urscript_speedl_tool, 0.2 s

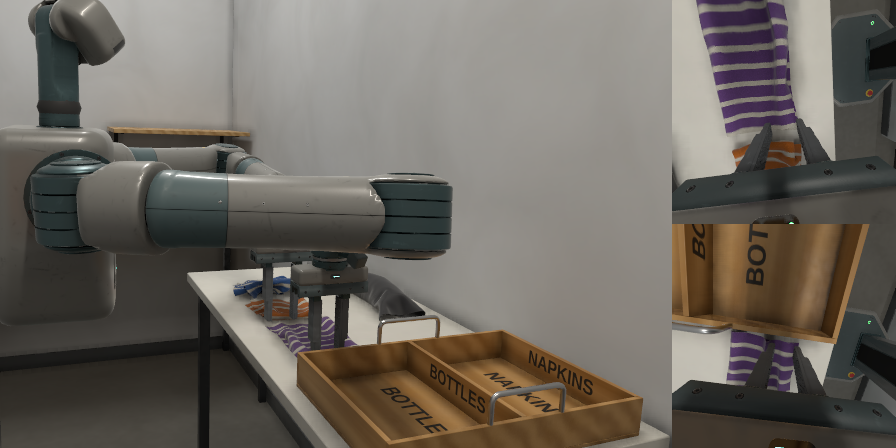R 0 413 1095, 0 100 0, -92 0 -40, 34. L -103 413 1342, 0 100 0, -92 0 -40, 46. Base. Camera 445, 1 16 99, 100 -4 0

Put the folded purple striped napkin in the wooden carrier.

speedl(in_tool([-0.021, -0.005, -0.072, 0.01, -0.01, -0.18]), a=5) # right
rq_move(178) # right
speedl(in_tool([-0.035, -0.021, -0.101, 0.00, -0.03, 0.00]), a=5) # left
rq_move(158) # left
set_base([0.000, 0.000, 0.00])
